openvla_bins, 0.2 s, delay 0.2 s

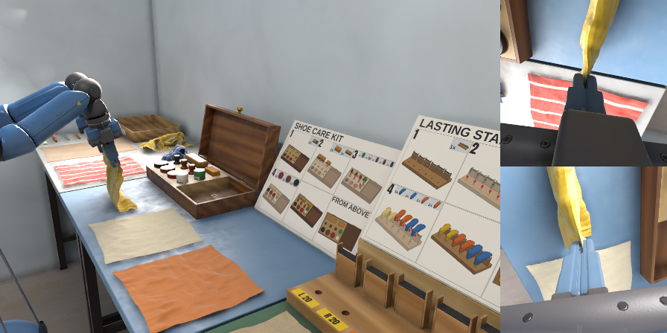R -410 -14 1314, 21 88 42, 83 -38 40, 2. L -501 -63 1470, 21 88 42, -87 36 -33, 3. Base. Camera 548, 0 -95 -31

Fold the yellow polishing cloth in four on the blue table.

133 107 122 133 128 120 0 130 108 121 132 125 117 11 128 128 128
